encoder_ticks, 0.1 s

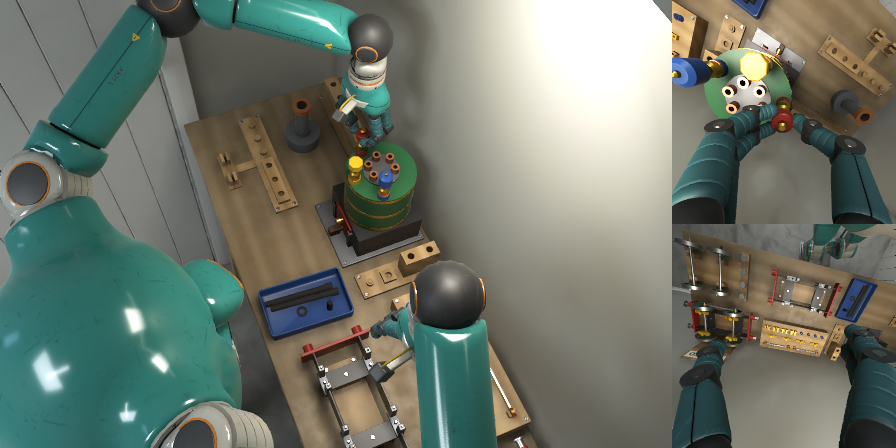R joints 126 98 -73 120 128 -109 -34, 294 -302 405, 1 -1 -100, 0 100 -1, 126, tips 0 -75 146, 12 74 147, -12 74 147. L joints 122 47 -103 76 -60 80 149, 541 117 254, 0 0 -100, -22 98 0, 14, tips 0 16 145, 12 -14 146, -12 -16 146. Torso joints 473. Base. Camera 30 -445 1277, 31 38 -87, 80 -61 2
3477,3165,1213,3419,3508,809,1662,126,0,-75,146,12,74,147,-12,74,147,3434,2577,871,2909,1370,2954,3748,14,0,16,145,12,-14,146,-12,-16,146,473,0,0,2048

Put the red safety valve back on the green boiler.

3477,3165,1213,3418,3508,809,1662,126,0,-75,146,12,74,147,-12,74,147,3406,2572,917,2894,1334,2989,3429,1,0,1,138,12,-3,141,-12,-2,141,473,0,0,2048
